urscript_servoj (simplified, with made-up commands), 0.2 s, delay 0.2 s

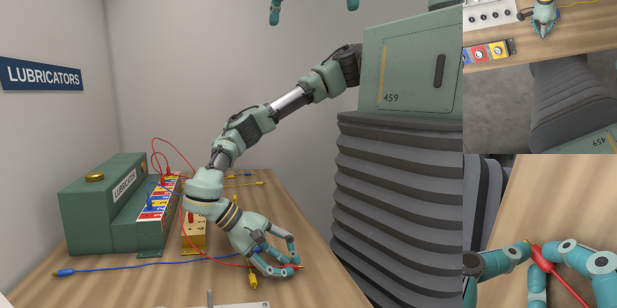R joints 60 21 -88 68 148 -101 102, 384 -37 18, -65 41 -64, 54 -34 -77, 13, tips 0 -17 147, 13 4 146, -12 3 144. L joints 129 9 -84 85 -98 129 -53, 382 -22 519, 0 0 -100, 0 -100 0, 142, tips 0 82 147, 71 -41 147, -71 -41 147. Torso joints 479. Base. Camera 689 376 384, -39 -89 -23, -91 40 -3
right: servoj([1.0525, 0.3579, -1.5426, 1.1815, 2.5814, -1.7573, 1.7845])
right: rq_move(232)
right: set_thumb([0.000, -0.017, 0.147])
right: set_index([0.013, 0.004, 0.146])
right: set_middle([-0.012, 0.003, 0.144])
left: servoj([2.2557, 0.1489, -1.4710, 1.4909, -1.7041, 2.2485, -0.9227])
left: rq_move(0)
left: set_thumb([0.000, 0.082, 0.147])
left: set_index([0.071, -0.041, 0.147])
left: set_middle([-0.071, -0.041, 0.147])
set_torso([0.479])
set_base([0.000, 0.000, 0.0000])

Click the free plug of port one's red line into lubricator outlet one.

right: servoj([1.0529, 0.3578, -1.5426, 1.1806, 2.5823, -1.7581, 1.7844])
right: rq_move(255)
right: set_index([-0.001, 0.000, 0.139])
right: set_middle([0.002, -0.001, 0.137])
set_base([0.000, 0.000, 0.0001])
